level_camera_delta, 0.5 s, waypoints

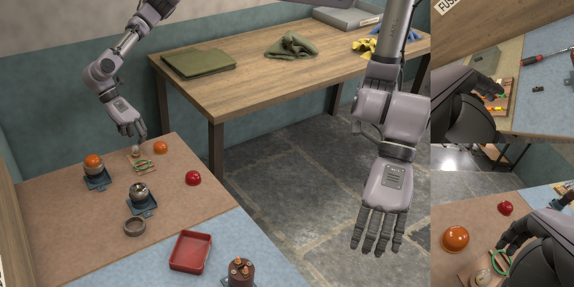R -272 733 1012, 1 100 0, 82 -1 -57, 58, tips 15 11 124, 24 83 126, 5 83 125, -11 40 66, -27 37 59. L 289 570 496, 0 100 0, 43 0 90, 96, tips 15 12 123, 26 -105 124, 5 -106 125, -16 -106 122, -40 -102 103. Base. Camera 819, 0 60 80, 100 0 0

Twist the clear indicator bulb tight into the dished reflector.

R502529499500501500482t500511500i499490500m500490500r500500500l500500500 L500500500 B500500500
